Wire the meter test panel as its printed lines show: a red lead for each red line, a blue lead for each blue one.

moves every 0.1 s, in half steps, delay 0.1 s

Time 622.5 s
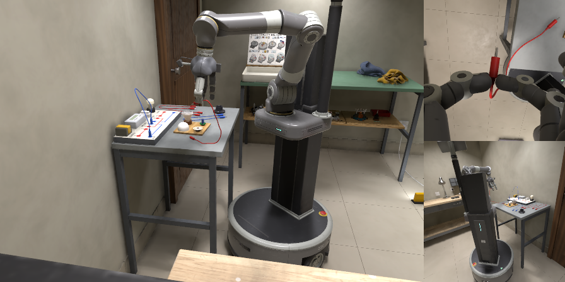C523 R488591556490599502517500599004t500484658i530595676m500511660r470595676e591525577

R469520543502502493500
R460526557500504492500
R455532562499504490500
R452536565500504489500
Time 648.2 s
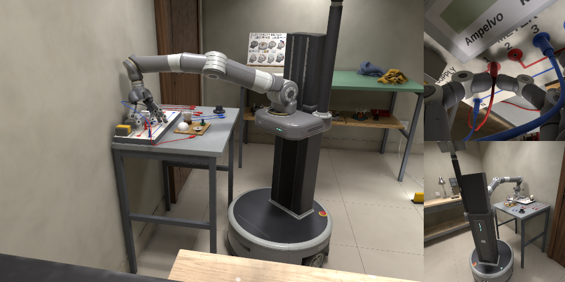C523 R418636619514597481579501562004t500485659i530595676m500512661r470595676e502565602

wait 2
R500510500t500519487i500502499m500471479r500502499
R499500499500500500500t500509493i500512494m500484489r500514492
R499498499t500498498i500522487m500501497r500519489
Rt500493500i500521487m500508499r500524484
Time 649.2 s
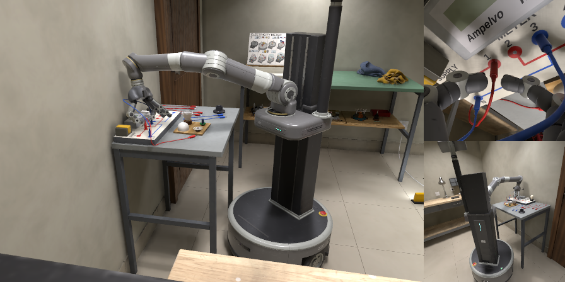C523 R418634619514597481579501562018t500478658i530621660m500520660r470623658e502563602

R501434501r500503497
R501434499
R506446497501504499500
R514462498503510497500t500500501
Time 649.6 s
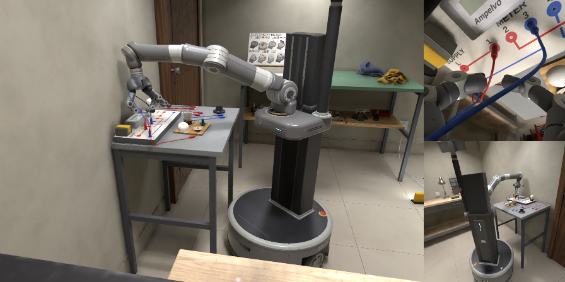C523 R418620619514597481579501562018t500478657i530625657m500520660r470622660e504558606

R531478492507524493500r500504496
R548488487512538492500e531488443
R568494482517552489500
R585500477522564485500
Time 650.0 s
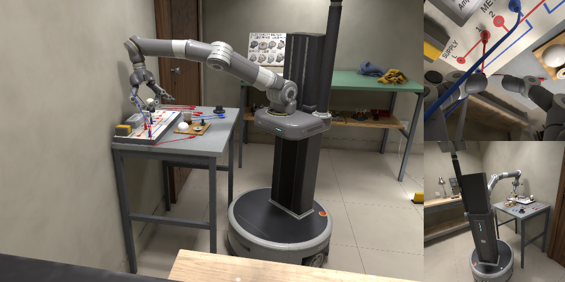C523 R425615617515598484588494547018t500479658i530625657m500520660r470622659e509554599

R594508474524568485500
R595516473527570488500
R595532473529572489500
R597548474529570489500
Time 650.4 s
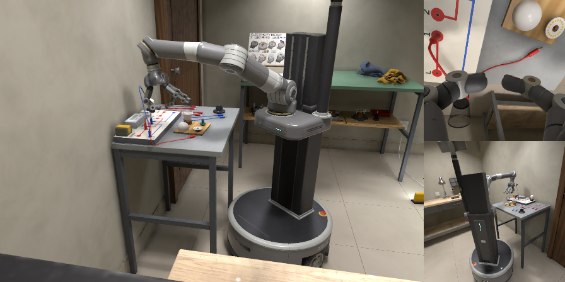C523 R445616612518598493598482495018t500479658i530625657m500520660r470622659e523555577

R591566477527566491500e553594408
R584576478524562494500e550606419
R566572482521550496500e541592442
R548558490516536496500e529576461
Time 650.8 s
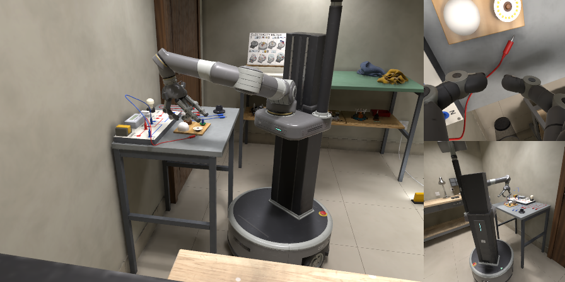C523 R465629606521598502581484444018t500479658i530625657m500520660r470622659e535574557

R528540495509520497500e516548479
R511526497504508499500
R504512499
hold
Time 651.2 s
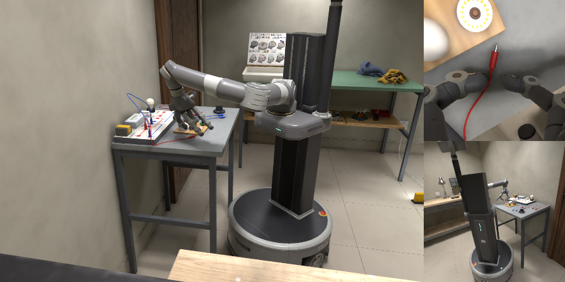C523 R472639605523597506570488429018t500479658i530625657m500520660r470622659e540586551

hold
hold
hold
hold
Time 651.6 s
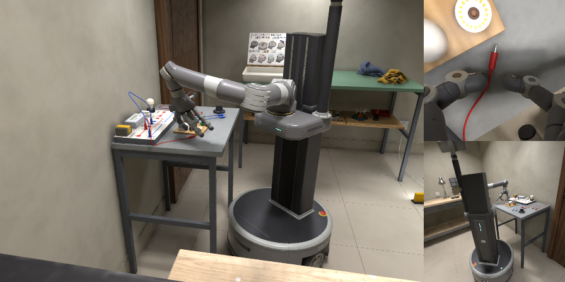C523 R472639604523597506570488429018t500479658i530625657m500520660r470622659e540587551

hold
hold
R501510501500504500500
R503522503500508500500
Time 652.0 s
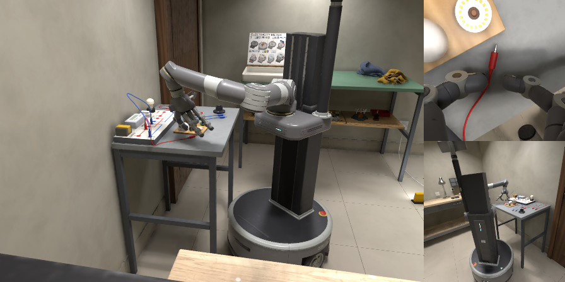C523 R472639604523597506570488429018t500479658i530625657m500520660r470622659e540587551

R503528503499510499500
R504526502499510499500
R501526501
R501524501
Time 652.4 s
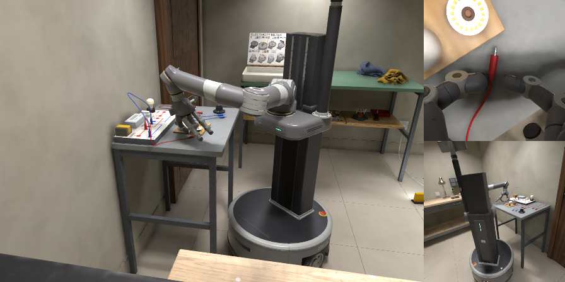C523 R472645605524597504564487425018t500479658i530625657m500520660r470622659e539591551

R500518500
R500512500
R500506500
hold
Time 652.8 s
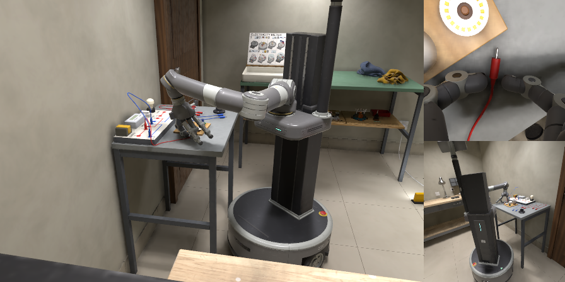C523 R472649605524597504564487424018t500479658i530625657m500520660r470622659e539595550

hold
R501500501t500505500m500495500r500503497
hold
Rm500495500
Rt500504500m500495500r500503497
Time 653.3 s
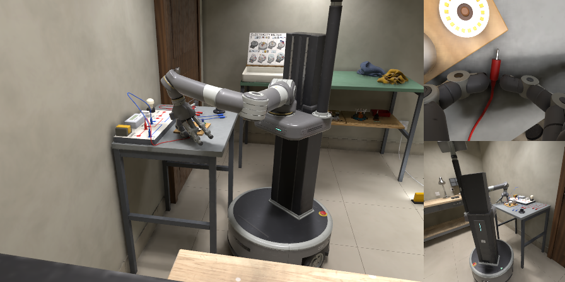C523 R473649605524597504564487424012t500482658i530625657m500516660r470622660e539595550

Rt500503500m500495500
Rt500504500m500495500
Rt500500499i500499501m500498499
Rt500501498i500496504m500496497r500501499
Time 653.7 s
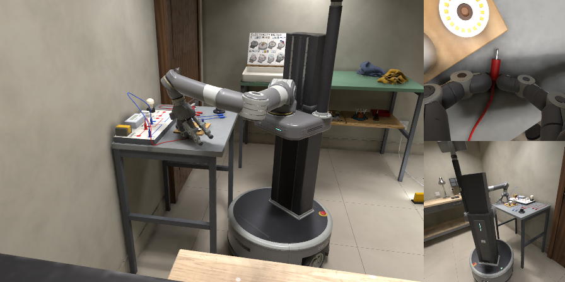C523 R473649605524597504564487424005t500484659i530625657m500513661r470621661e539595550

Ri500494505r500499501
Rt500503498i500494505m500495497r500498502
Rt500504499i500496504m500494498r500498502
Rt500504498i500498501m500494497r500496503
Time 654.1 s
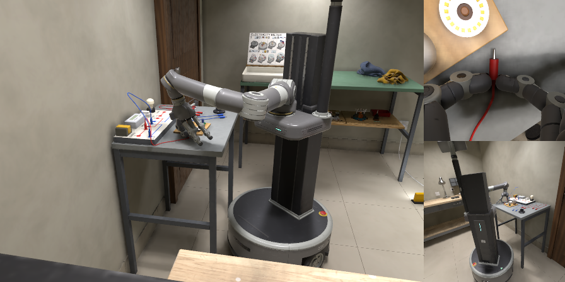C523 R473649605524597504564487424005t500484658i530616664m500512660r470618663e539595550

Rt500505498i500498502m500493497r500495504
Ri500494504m500492496r500496503
Rt500506497i500492505m500491495r500498501
R500494500500498500500i500495504m500490495
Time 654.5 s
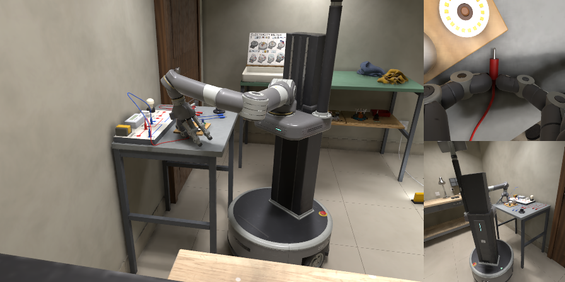C523 R473649605524597504564487424005t500484658i530612667m500512660r470612667e539595550

R500482500500496500500i500495503
R494464497497486500500t500507496i500498501m500489494r500497502
R489448494493474498500t500508496i500503498m500488494r500495503
R482430490490460496500i500508495m500487493r500495503
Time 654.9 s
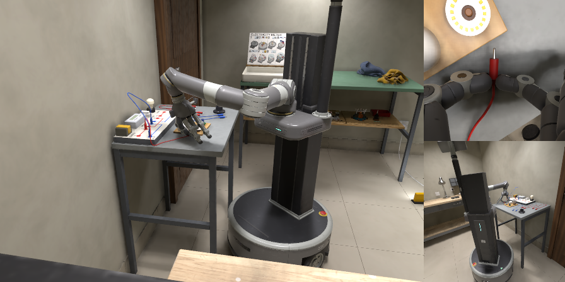C523 R472645605524597504568486428004t500484658i530604673m500512660r470611668e539590551

R476418487487448495500t500509495i500507495m500486492r500496502
R474420484483440494500r500495503
R474432484483434494500t500510494i500499500m500485491r500494503
R469448482482432495500i500495503r500494503
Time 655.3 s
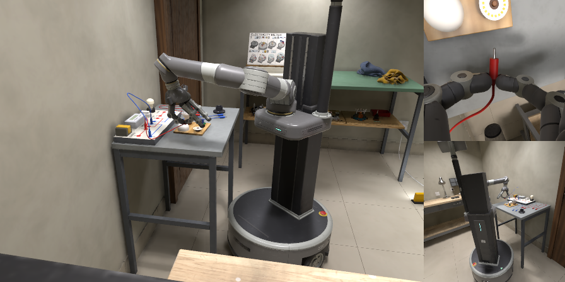C523 R467626601526596504591476467004t500484658i530610669m500512660r470604672e538563560

R469466482479432495500i500493504r500495502
R469482482479432495500i500492504r500495502
R469494482479432495500
R469502482479434495500i500494503r500497501
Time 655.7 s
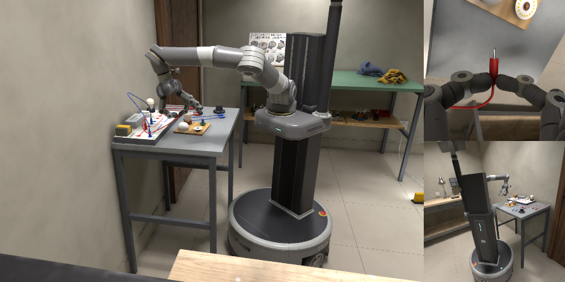C523 R461620598528596504595472515004t500485658i530603672m500512660r470598675e536553568

R471508484479434495500i500494503r500498501
R472522482479432495500
R472538482479434498500
R471552484479438498500
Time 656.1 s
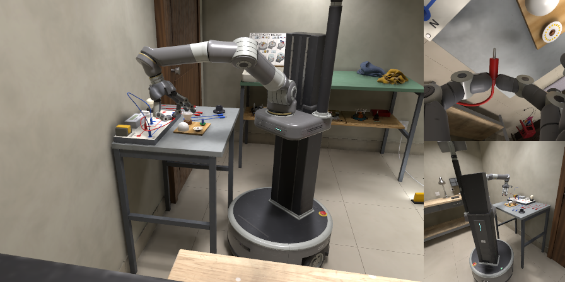C523 R454622594531595504571475565004t500485658i530596676m500512660r470595676e530548576

R475562485480444497500
R480560488484458498500
R487552493489470500500
R493534496494482500500
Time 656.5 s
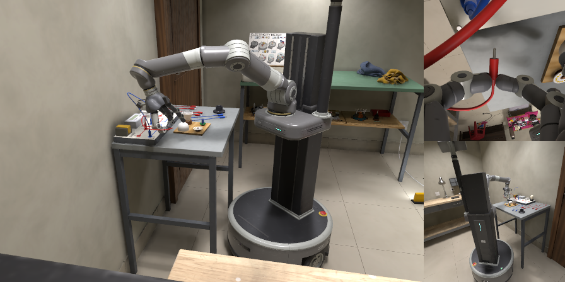C523 R448636591532595503534486593004t500485658i530595676m500512660r470595676e522553580

R496520498497492500500
R500510500
hold
hold
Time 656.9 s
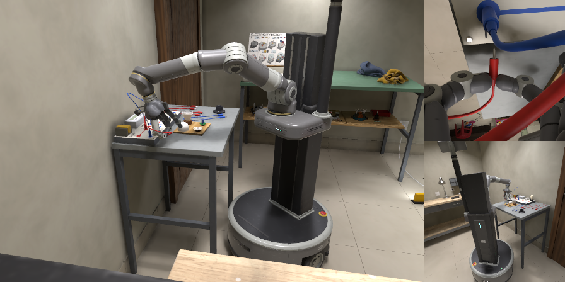C523 R447640590532595503528488595004t500485658i530595676m500512660r470595676e521554580

hold
R494498503
R490498504500502503500e496506498
R486500505e493510498
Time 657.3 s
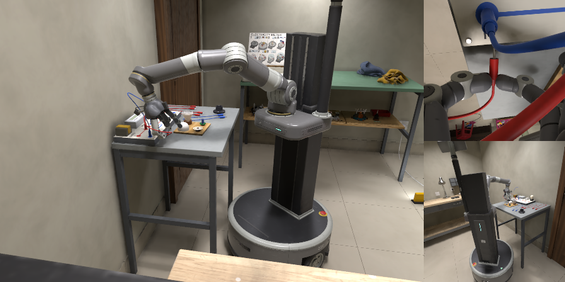C523 R446640591531595503529488595004t500485658i530595676m500512660r470595676e521554580

R484498504
R483490502
R483482502
R479480504
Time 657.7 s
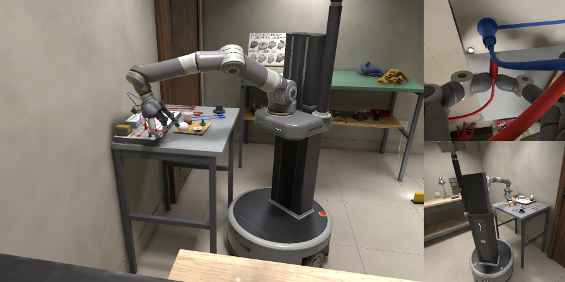C523 R443639591531595503529488595004t500485658i530595676m500512660r470595676e519556581

R476484504
R474488505
R474492505
R479496507
